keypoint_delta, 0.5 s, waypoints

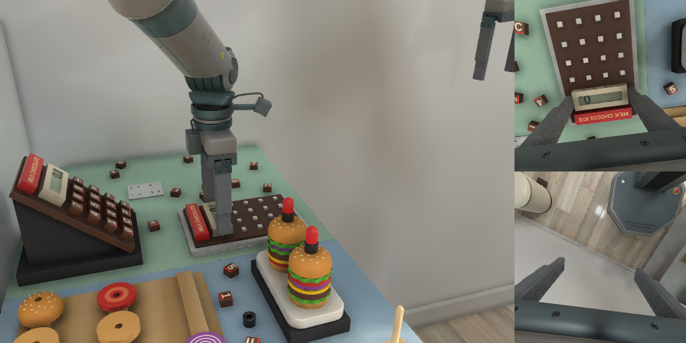R 573 259 1114, 0 100 0, -81 0 -58, 128. L -75 424 728, -1 100 0, 30 1 -95, 99. Base. Camera 460, 0 43 90, 100 0 0

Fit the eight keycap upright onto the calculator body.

R500500500500501500500500500 L500481502504500491498500511 B500500500
